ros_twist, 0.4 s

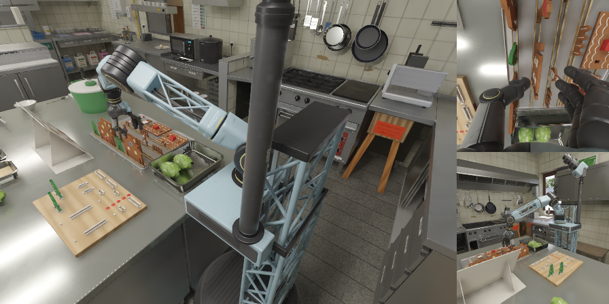R 891 33 139, 0 -10 -99, 4 -99 10, 50, tips 0 -17 176, 30 68 178, 0 57 178, -30 68 178. Base. Camera -263 559 794, 51 -64 -57, -77 -64 3

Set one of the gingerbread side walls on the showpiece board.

twist: {linear: {x: 0.004, y: -0.012, z: -0.014}, angular: {x: 0.01, y: 0.01, z: -0.05}}
gripper: {position: 0.051}
thumb: {thumb_x: 0.000, thumb_y: 0.000, thumb_z: 0.000}
index: {index_x: 0.000, index_y: 0.000, index_z: 0.000}
middle: {middle_x: 0.000, middle_y: 0.000, middle_z: 0.000}
ring: {ring_x: 0.000, ring_y: 0.000, ring_z: 0.000}
cmd_vel: {linear: {x: 0.000, y: 0.000}, angular: {z: 0.000}}
